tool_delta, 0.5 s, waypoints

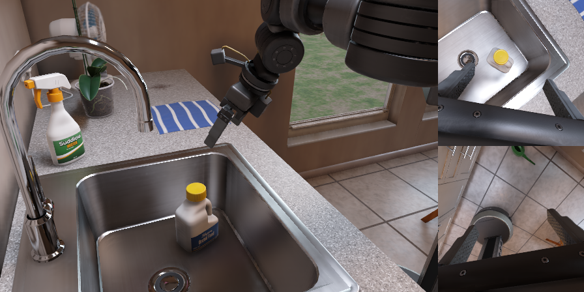R 283 217 1382, 0 100 0, 40 0 92, 110. L 14 305 641, -43 87 23, 47 0 88, 110. Camera 1357, 0 47 88, 100 0 0

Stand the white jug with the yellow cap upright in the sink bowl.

R500500500 L501502491500499500500
